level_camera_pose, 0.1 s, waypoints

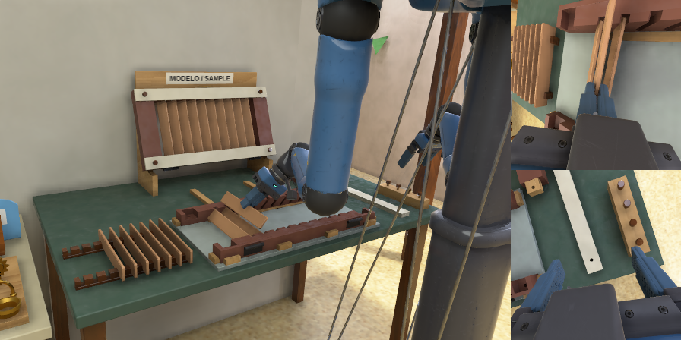R 573 377 1402, -22 85 47, 90 0 43, 94. L -2 476 1177, -68 73 -3, 65 63 43, 6. Base. Camera 558, 2 30 96, 100 -5 0
R643594600478585547590500543094 L499619544432573497565563543006 B500500500

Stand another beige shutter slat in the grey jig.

R643594600478586547590500543094 L513620552430571495564566541000
